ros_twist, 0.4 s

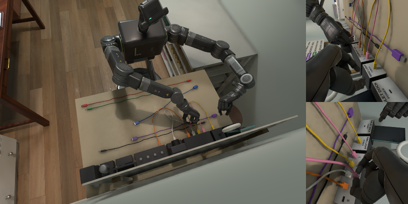R 698 125 72, 64 -17 -75, 24 97 -1, 2, tips 17 34 107, 19 57 108, 7 45 63, -10 43 56, -22 42 50. L 696 335 112, 75 -22 -63, 28 96 -1, 9, tips 15 -30 125, 15 -64 126, 6 -44 74, -10 -40 66, -22 -39 60. Base. Camera 896 -228 997, -39 18 -90, 30 95 6

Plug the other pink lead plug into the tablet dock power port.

right_twist: {linear: {x: -0.002, y: -0.003, z: 0.002}, angular: {x: 0.00, y: 0.00, z: 0.00}}
right_gripper: {position: 0.000}
right_thumb: {thumb_x: 0.000, thumb_y: 0.000, thumb_z: 0.000}
right_index: {index_x: 0.000, index_y: 0.000, index_z: 0.000}
right_middle: {middle_x: 0.000, middle_y: 0.000, middle_z: 0.000}
right_ring: {ring_x: 0.000, ring_y: 0.000, ring_z: 0.000}
right_little: {little_x: 0.000, little_y: 0.000, little_z: 0.000}
left_twist: {linear: {x: -0.002, y: -0.003, z: 0.003}, angular: {x: 0.00, y: 0.00, z: 0.00}}
left_gripper: {position: 0.009}
left_thumb: {thumb_x: 0.000, thumb_y: 0.000, thumb_z: 0.000}
left_index: {index_x: 0.000, index_y: 0.000, index_z: 0.000}
left_middle: {middle_x: 0.000, middle_y: 0.000, middle_z: 0.000}
left_ring: {ring_x: 0.000, ring_y: 0.000, ring_z: 0.000}
left_little: {little_x: 0.000, little_y: 0.000, little_z: 0.000}
cmd_vel: {linear: {x: 0.009, y: 0.006}, angular: {z: 0.041}}
